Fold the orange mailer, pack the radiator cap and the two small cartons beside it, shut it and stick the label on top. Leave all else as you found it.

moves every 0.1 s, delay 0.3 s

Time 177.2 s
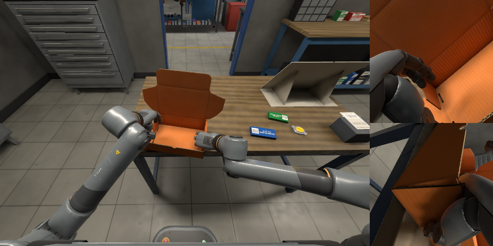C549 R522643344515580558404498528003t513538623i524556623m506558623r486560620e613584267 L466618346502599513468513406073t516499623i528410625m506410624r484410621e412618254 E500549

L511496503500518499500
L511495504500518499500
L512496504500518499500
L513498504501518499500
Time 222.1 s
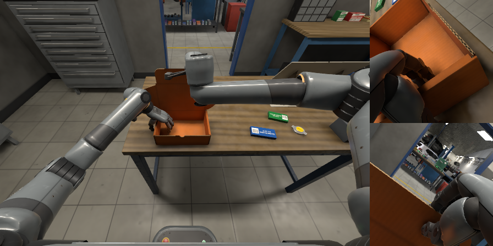C549 R506577386501587550501450587000t516537622i524551623m506552623r487553621e589544303 L469643365490599500401490498066t517494623i527412625m506412625r484412621e414599288 E500549

R500509487518500501500i499482491m500490495r501492496e502515499 L499508499499500502500
R500513487518500501500e498518501
R500519488518500500500 Li500503499
R500525489518500500500 Lm500494501
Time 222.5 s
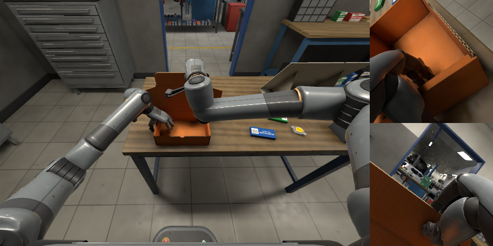C549 R506578382501575567501433575000t516537622i524551623m506552623r487553621e591549302 L469643365489599500401489498066t517494623i527412625m506412625r484412621e414600288 E500549

R500530493517500500500
R500534497516501500500t506533483i498480490m500488494e487525504 Li500498500
R500536502515501500500t506534481i498480489m500489494r500495498e483524505 Li500497501
R500535504514500500500
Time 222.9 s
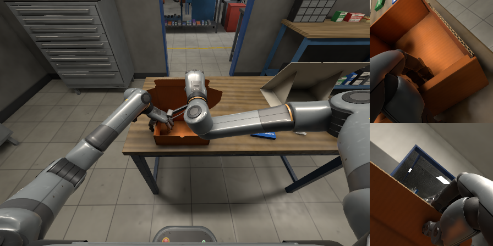C549 R506580376501553585501415553000t516539622i524552624m506553624r487554621e591557303 L469643366489599501401489497065t517494623i527414624m506411624r484412621e414600288 E500549

R500525504508499500500
Li500499500m500496502
R500514503497500500500
hold
